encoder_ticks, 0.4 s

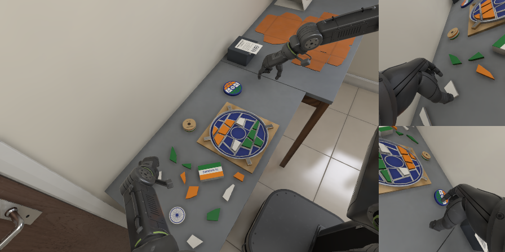R joints 107 83 -124 116 80 -37 7, 463 -328 116, 0 0 -100, 88 48 0, 37, tips 12 5 105, 13 73 105, 5 37 62, -8 34 55, -18 33 50. L joints 92 44 -122 74 130 -29 -44, 607 232 54, 0 -1 -100, -65 76 -1, 33, tips 12 -8 105, 12 -70 105, 5 -37 62, -8 -34 56, -18 -33 50. Torso joints 674. Base. Camera 301 350 757, 39 -40 -83, -81 -58 -9
3265,2998,641,3368,2958,1627,2123,37,12,5,105,13,73,105,5,37,62,-8,34,55,-18,33,50,3092,2549,663,2887,3530,1714,1542,33,12,-8,105,12,-70,105,5,-37,62,-8,-34,56,-18,-33,50,674,0,0,2048

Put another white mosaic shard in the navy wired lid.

3264,2997,640,3368,2957,1628,2124,37,13,5,105,13,73,105,5,37,61,-8,34,55,-18,33,50,3082,2539,648,2871,3517,1745,1576,33,12,-8,105,12,-71,105,5,-37,62,-8,-34,56,-18,-33,49,675,0,0,2048
